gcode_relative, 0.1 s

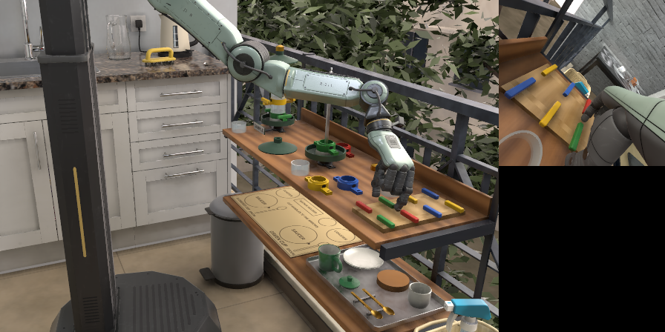R 662 -414 32, -17 -4 -98, 22 -98 0, 43, tips 19 13 149, 20 99 150, 8 53 89, -13 48 80. Base. Camera 78 -1511 570, 19 91 -36, 98 -20 1

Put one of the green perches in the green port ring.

G91 G1 X0.0 Y0.0 Z0.0 A0.0 B0.0 C0.0 S37.6
M100 (thumb) 0.0 3.0 0.0
M100 (index) 0.0 -3.0 0.0
